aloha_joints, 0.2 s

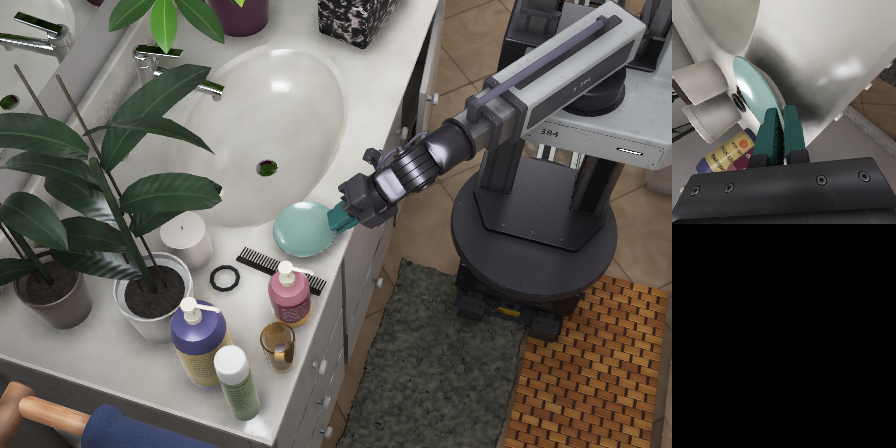R joints 34 30 30 -27 -49 129, 497 -373 29, 35 -65 -67, -30 60 -74, 6. Torso joints 461. Base. Camera 1242 -103 1257, -51 -19 -84, -31 95 -2
[0.587, 0.030, 0.030, -0.478, -0.855, 2.257, 0.07, 0.461, 0.000, 0.000, 0.000]

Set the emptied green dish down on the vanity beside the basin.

[0.586, 0.029, 0.029, -0.481, -0.851, 2.255, 0.28, 0.460, 0.000, 0.000, 0.000]
